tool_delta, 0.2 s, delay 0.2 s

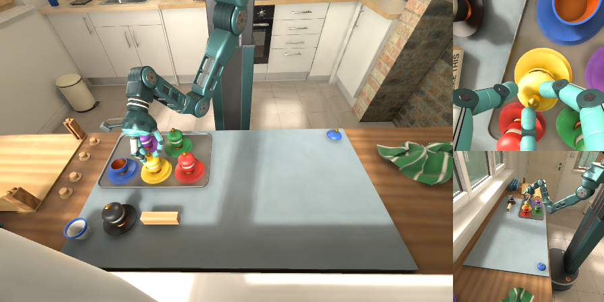R -285 509 439, -5 97 -24, 19 24 95, 29, tips 0 -23 152, 20 12 152, -20 12 152. Base. Camera 628, -3 75 66, 100 4 0

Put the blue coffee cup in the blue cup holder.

R494494474500500500500t500500501i500501500m500500500 B500500500
